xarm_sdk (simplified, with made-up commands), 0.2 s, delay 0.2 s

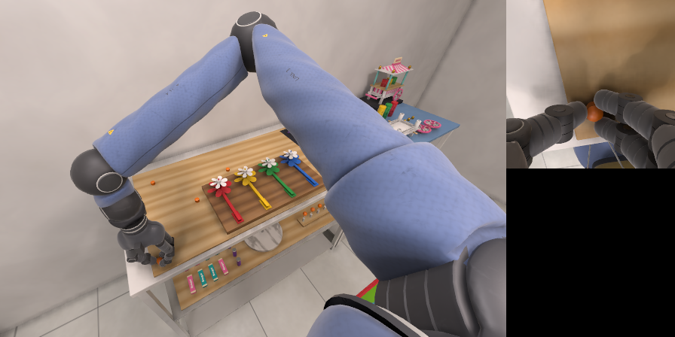R 530 78 32, 1 0 -100, -20 -98 -1, 6, tips 0 -15 177, 15 13 178, -15 15 179. Base. Head -28 41. Camera 131 -42 659, 66 -35 -66, -47 -89 0
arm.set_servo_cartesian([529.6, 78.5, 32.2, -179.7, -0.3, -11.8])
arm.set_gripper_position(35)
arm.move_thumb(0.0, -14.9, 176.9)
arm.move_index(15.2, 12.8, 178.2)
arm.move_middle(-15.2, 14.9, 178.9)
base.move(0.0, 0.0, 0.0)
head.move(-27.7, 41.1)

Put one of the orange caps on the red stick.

arm.set_servo_cartesian([533.6, 72.7, 41.7, -179.7, -0.3, -11.8])
arm.set_gripper_position(0)
arm.move_thumb(0.0, -11.2, 175.7)
arm.move_index(15.2, 11.4, 177.7)
arm.move_middle(-15.2, 11.5, 177.9)
